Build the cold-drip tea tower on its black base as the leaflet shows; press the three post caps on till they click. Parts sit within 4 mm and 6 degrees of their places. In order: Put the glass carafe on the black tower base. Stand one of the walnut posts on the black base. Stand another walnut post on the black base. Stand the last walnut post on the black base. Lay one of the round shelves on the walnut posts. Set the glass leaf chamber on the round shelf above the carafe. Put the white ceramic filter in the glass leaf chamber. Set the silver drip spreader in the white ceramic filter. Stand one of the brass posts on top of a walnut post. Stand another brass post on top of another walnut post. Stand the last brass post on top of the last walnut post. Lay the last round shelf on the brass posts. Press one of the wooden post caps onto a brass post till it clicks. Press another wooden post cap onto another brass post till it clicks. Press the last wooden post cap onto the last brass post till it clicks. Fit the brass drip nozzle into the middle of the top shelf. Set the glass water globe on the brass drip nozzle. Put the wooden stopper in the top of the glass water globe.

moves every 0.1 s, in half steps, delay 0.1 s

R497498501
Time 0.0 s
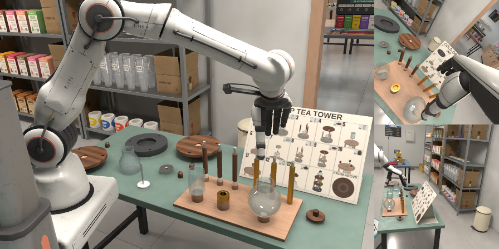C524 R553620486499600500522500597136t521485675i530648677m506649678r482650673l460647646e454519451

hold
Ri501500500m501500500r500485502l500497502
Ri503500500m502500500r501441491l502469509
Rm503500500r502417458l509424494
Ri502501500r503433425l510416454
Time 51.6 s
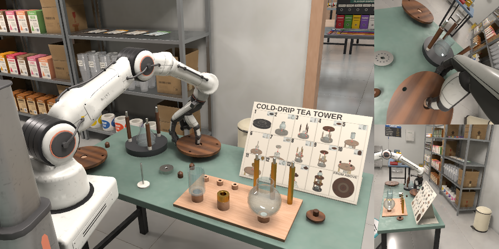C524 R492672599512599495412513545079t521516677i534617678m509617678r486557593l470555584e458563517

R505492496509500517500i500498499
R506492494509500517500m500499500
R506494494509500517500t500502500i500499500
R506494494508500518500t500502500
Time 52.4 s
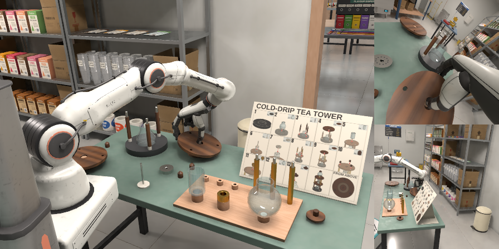C524 R493669599489599506412487545079t521516676i534617678m509617678r486557593l470555584e466573514

R503498495506500513500
R500500496504500509500
hold
Rm501499500
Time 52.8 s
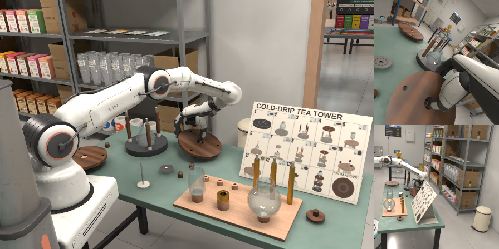C524 R494667598480597511413477544079t521516676i534617678m509616677r486557593l470555584e469578512

hold
Rt502510500
Rt503523500
hold
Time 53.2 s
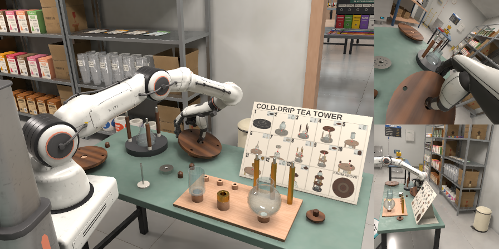C524 R494667598479597511413477544078t521517677i534617678m510616678r486557593l470555584e469578512

Rt502519500i499495499m500497500
Rt502516499i499492499m499495499
Ri499491499
hold
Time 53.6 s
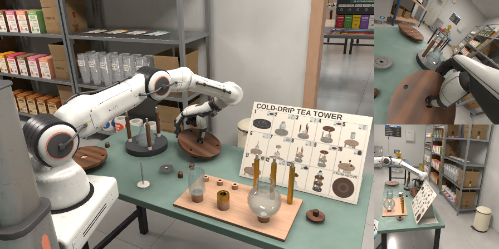C524 R494667598480597511413477544075t522522678i534619678m510618678r486557593l470555584e470578512

Rm500496500
Rm500497500
hold
hold
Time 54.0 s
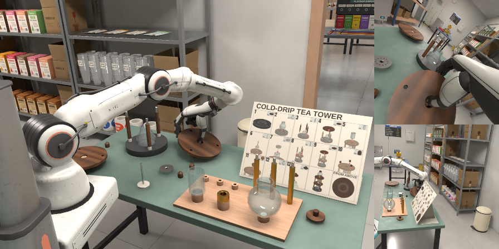C524 R494667598480597511413477544075t522522678i534619678m509617678r486557593l470555584e469578512

R493492500500500500500
R490482501498500496500
R490480501494500490500
R490486501489500482500t501510499i499494500
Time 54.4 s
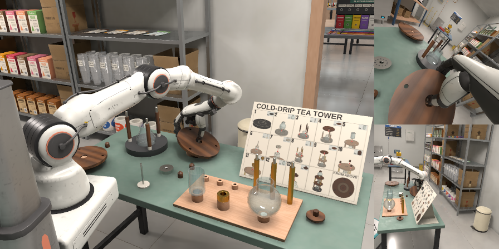C524 R494666598482598510413479544067t523527678i534616677m509615678r486557593l470555584e469575513

R492490502488502477500
R491490504489500475500
R492492502489500475500
R491492504490500478500
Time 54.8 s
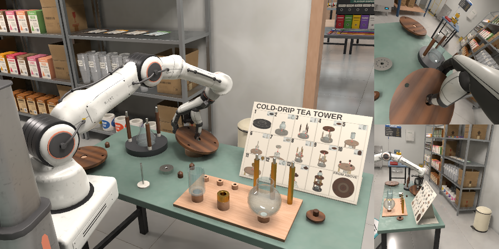C524 R493665599497600502411496546067t523527678i533617677m509614678r486557593l470555584e463566514

R492492502490500478500
R492492502490500478500
R493492500492500482500
R495494501494500487500
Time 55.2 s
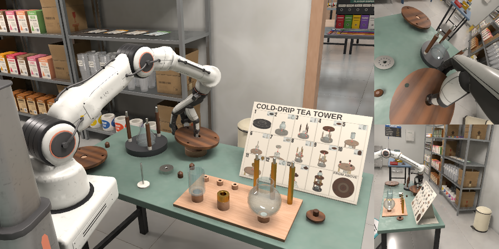C524 R492664599513599494412514545067t523527678i533617677m509614678r486557593l470555584e457559516

hold
R498496499499500497500
hold
R498496499
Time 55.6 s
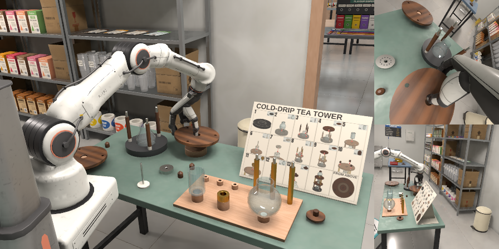C524 R492664599519598491413521545067t523527678i533617677m509614678r486557593l470555584e455557516

hold
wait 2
R497498498
hold
hold
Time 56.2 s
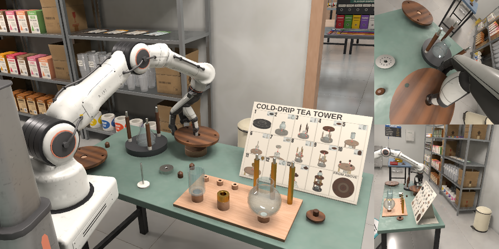C524 R492664599519598491413521545067t523527678i533617677m509614678r486557593l470555584e455557516

hold
R490482501500506500500
R479464504500514500500
R466442511500522500500
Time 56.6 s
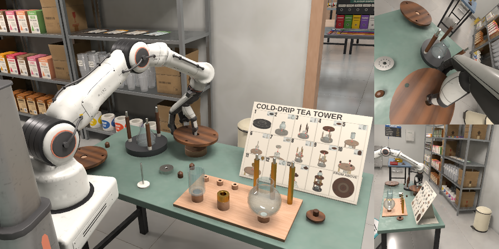C524 R491662599518598490415520548067t523527678i533617677m509614678r486557593l470555584e454556516

R456430516499528502500
R451424520499532502500
R448426523501534503500
R445428524499536502500
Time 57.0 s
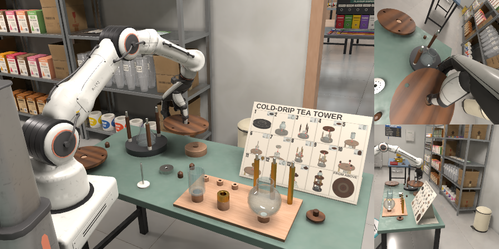C524 R481647603514598486427520565067t523527678i533617677m509614678r486557593l470555584e448545513

R443430527499534502500
R444436530500534500500
R443442532497534501500
R441448535497534501500
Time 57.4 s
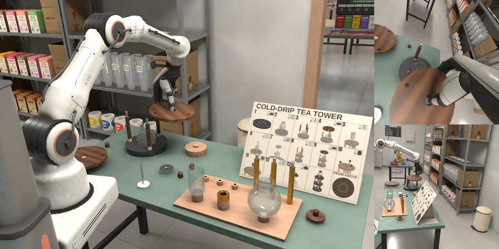C524 R469633609509598482447520582067t523527678i533617677m509614678r486557593l470555584e440535509

R442456536498534499500
R442466536497534498500
R445474535496534500500
R451486532496534500500
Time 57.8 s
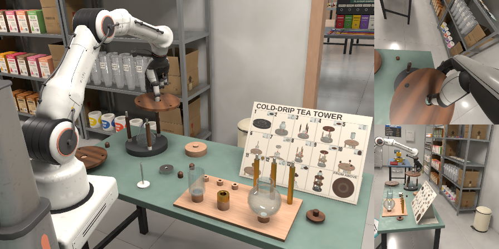C524 R456625617504597477470523593067t523528678i533617677m509614678r486557593l470555584e432532509

R458496529497534498500
R466510522497534498500
R472522516495534497500
R481532510496532495500
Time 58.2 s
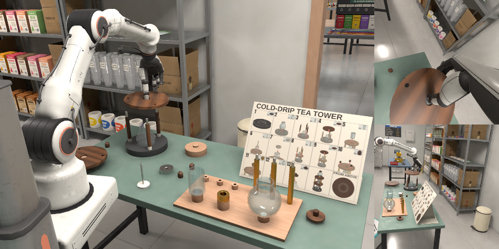C524 R447626623498596473495526596067t523528678i533617677m509614678r486557593l470555584e426532511

R485538505496528495500
R493538500497522498500
R498532499498514499500
R500516496
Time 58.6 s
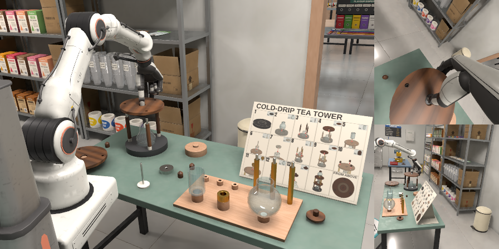C524 R444635624495596471515529594067t523528678i533617677m509614678r486557593l470555584e424534514

R499502497
hold
hold
hold
hold
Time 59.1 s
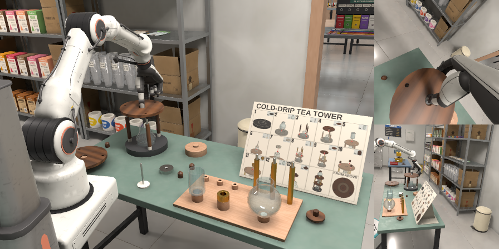C524 R444636624495596471516529594067t523528678i533617677m509614678r486557593l470555584e423535515

hold
R502496497
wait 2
R501496498
hold
R501496498498502499500
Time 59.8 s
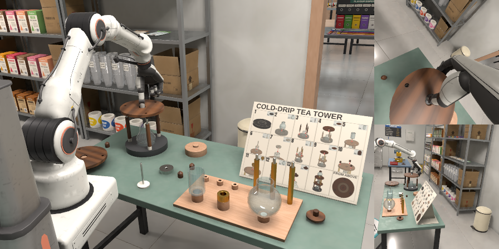C524 R445636624495596471516529594067t523528678i533617677m509614678r486557593l470555584e424534514

R502498497
R500500496498500496500
R503502495497500494500
R500502496499500495500
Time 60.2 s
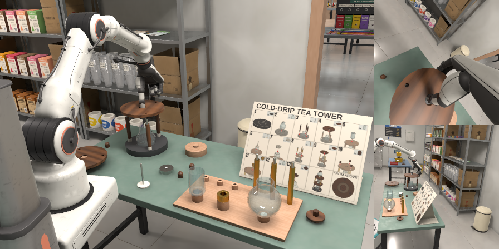C524 R445637624497595470517530594067t523528678i533617677m509614678r486557593l470555584e423535515

R500506496500500496500
R501510498
R501514498
R499516497
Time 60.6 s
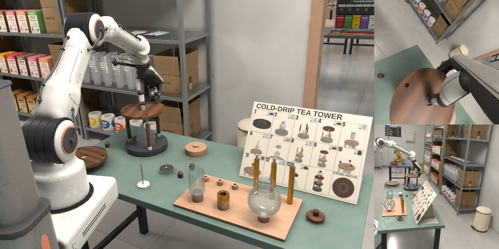C524 R445639624499595470518529594067t523528678i533617677m509614678r486557593l470555584e423535515

R499520497
R500524500
R501522498
R499516497
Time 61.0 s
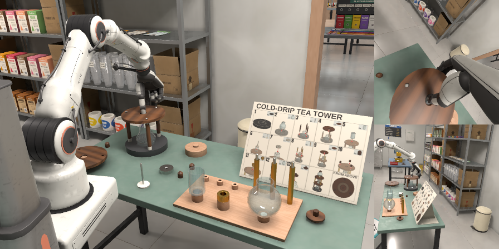C524 R445644624499595470518530594067t523528678i533617677m509614678r486557593l470555584e423536516

R499506497
hold
hold
R501498498t500499500i500513500m497516501
Rt500499500i500516499
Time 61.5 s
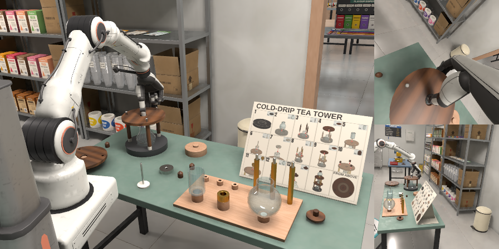C524 R445646623499595470518530594067t523528678i533617677m509614678r486557593l470555584e423537517

Rt500499500i499516499m497515501
Rt500501500i500509499m499511499
Rt500501500i501503501
Ri501501501
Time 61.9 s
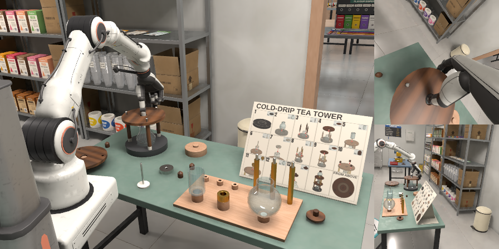C524 R445646623499595470518530594086t523527678i533635677m506634679r486557593l470555584e423537517

Ri501501501
Ri500502500
hold
Ri500501500
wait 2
R499488495
R499474490
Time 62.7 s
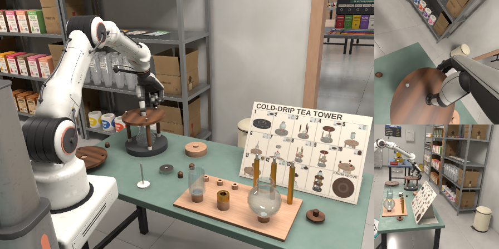C524 R445646623499595470518530594090t523527678i534638678m506638678r486557593l470555584e423537517

R500458493
R500450496i498500500
R501454498i497500500
R499468497
